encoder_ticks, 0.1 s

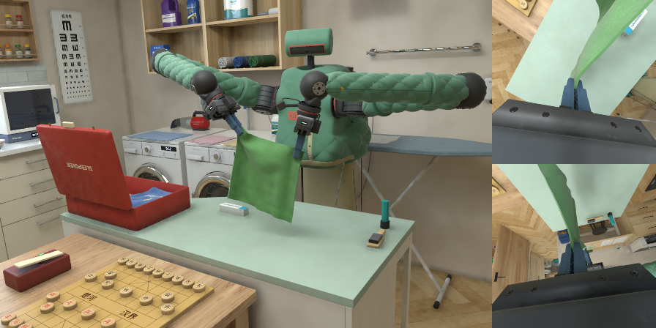R joints 117 28 -111 99 137 -43 142, 775 107 1149, 0 67 -74, -100 0 0, 3. L joints 105 60 -96 107 105 -80 -22, 761 305 1089, 10 -25 -96, -93 -37 0, 3. Torso joints 624. Base. Camera 1869 916 1375, -79 -57 -24, -58 82 -5
3378,2367,788,3170,3607,1557,3658,3,3244,2732,960,3266,3239,1137,1801,3,624,0,0,2048

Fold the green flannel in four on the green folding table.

3369,2373,790,3182,3603,1572,3658,1,3252,2717,959,3250,3243,1083,1735,2,623,0,0,2048
